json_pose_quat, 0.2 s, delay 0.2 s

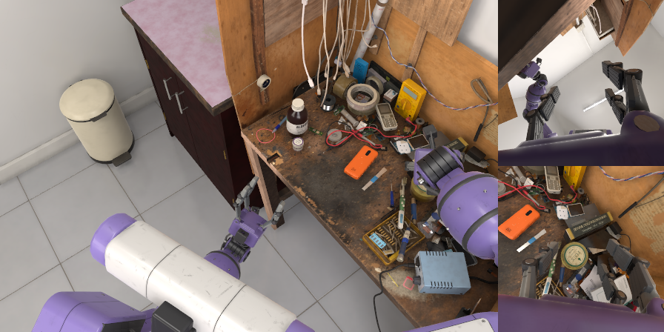R 682 -450 144, 56 -19 -81, -7 -98 19, 88. L 612 -37 25, 30 -34 89, 40 89 20, 88. Camera 14 -158 1107, 53 14 -83, 16 -98 -6
{"right": {"position": [0.682, -0.450, 0.144], "rotation": [0.099, 0.951, -0.005, 0.293], "gripper": 0.088}, "left": {"position": [0.612, -0.037, 0.025], "rotation": [0.955, 0.142, 0.186, -0.180], "gripper": 0.088}}

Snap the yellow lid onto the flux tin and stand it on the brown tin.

{"right": {"position": [0.664, -0.443, 0.192], "rotation": [0.099, 0.951, -0.005, 0.292]}}
